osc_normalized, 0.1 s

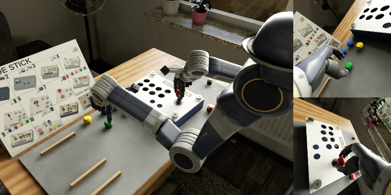R 403 -47 111, 0 0 -100, 76 -65 1, 29, tips 15 25 124, 24 67 125, 6 70 125, -10 41 58, -22 41 52. L 545 216 76, 1 0 -100, -88 47 -1, 45, tips 15 -17 124, 24 -77 125, 7 -77 125, -10 -40 66, -22 -39 59. Base. Camera -35 630 715, 53 -58 -62, -73 -68 2

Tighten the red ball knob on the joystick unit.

[0.000, 0.000, 0.000, 0.005, -0.008, 0.064, 0.28, 0.000, -0.011, 0.001, 0.001, 0.009, 0.001, 0.002, 0.011, 0.001, 0.000, 0.000, 0.000, 0.000, 0.000, 0.000, -0.002, 0.000, 0.001, 0.000, 0.000, 0.000, 0.06, 0.000, 0.000, 0.000, 0.000, 0.000, 0.000, 0.000, 0.000, 0.000, 0.000, 0.000, 0.000, 0.000, 0.000, 0.000, 0.000, 0.000, 0.000]
